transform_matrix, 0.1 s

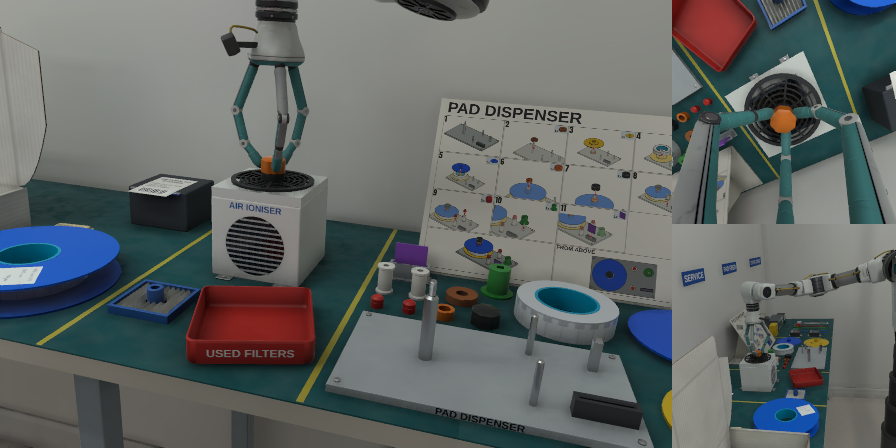R 648 -82 170, 0 0 -100, 86 52 0, 28, tips 0 -22 198, 18 9 199, -15 12 199. Base. Camera -165 -382 362, 92 22 -32, 25 -97 6
matrix: -0.515 0.857 0.002 0.648 0.857 0.515 0.000 -0.082 0.000 0.002 -1.000 0.170; gripper: 0.028; thumb: 0.000 -0.022 0.198; index: 0.018 0.009 0.199; middle: -0.015 0.012 0.199
base: 0.000 0.000 0.000

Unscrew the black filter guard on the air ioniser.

matrix: -0.927 0.374 0.000 0.647 0.374 0.927 0.003 -0.084 0.001 0.003 -1.000 0.170; gripper: 0.039; thumb: 0.000 0.014 0.183; index: -0.028 -0.018 0.173; middle: 0.024 -0.019 0.175
